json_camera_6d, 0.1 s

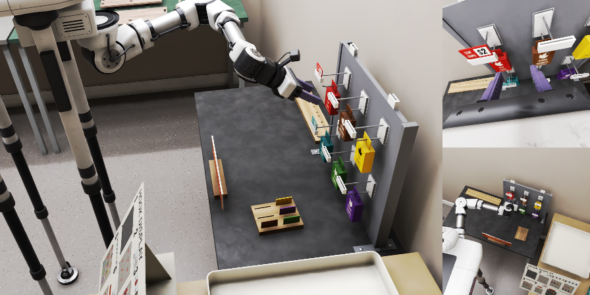R 261 -153 1303, 84 32 44, 17 61 -77, 58. Base. Camera 1769, -5 -78 -62
{"arm": {"position": [0.261, -0.153, 1.303], "rotation": [0.512, -0.724, -0.462, 0.170, 0.613, -0.771], "gripper": 0.058}, "base": [0.000, 0.000, 0.000]}

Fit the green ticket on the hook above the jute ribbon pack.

{"arm": {"position": [0.265, -0.104, 1.317], "rotation": [0.513, -0.676, -0.529, 0.004, 0.618, -0.786], "gripper": 0.058}, "base": [0.000, 0.000, 0.000]}
